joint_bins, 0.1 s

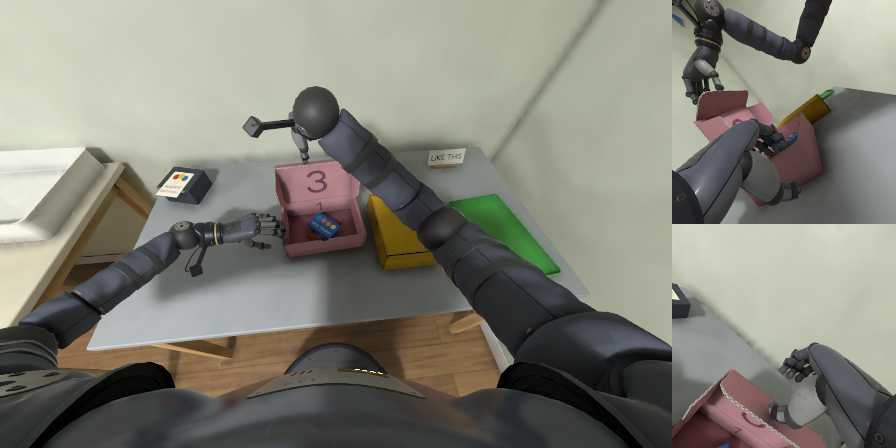R joints 59 -1 -49 93 14 -90 41, 601 85 1039, 22 6 -97, 94 26 23, 45, tips 15 17 124, 21 77 125, 4 77 125, -13 77 122, -28 79 109. L joints 18 55 -41 91 140 -50 -100, 458 180 825, 16 -61 -77, -18 75 -64, 52, tips 15 -13 125, 21 -80 125, 4 -81 125, -12 -81 122, -28 -83 109. Torso joints 691. Base. Head 0 55. Camera 121 0 1391, 57 0 -82, 0 -100 0

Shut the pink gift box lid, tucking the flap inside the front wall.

129 134 121 136 135 123 137 120 128 128 128 128 128 128 128 128 128 128 128 128 128 128 128 128 128 128 128 128 128 128 99 128 128 128 128 128 128 128 128 128 128 128 128 128 128 128 128 128 128 128 128 128
